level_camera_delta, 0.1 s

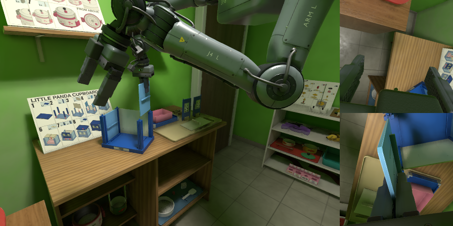R -122 180 868, 5 99 16, -96 0 27, 8. L -193 90 429, -51 86 0, -63 -37 68, 94. Base. Camera 500, 1 33 94, 100 -2 0

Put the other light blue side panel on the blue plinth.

R499504501500500500492 L500500500 B500500500
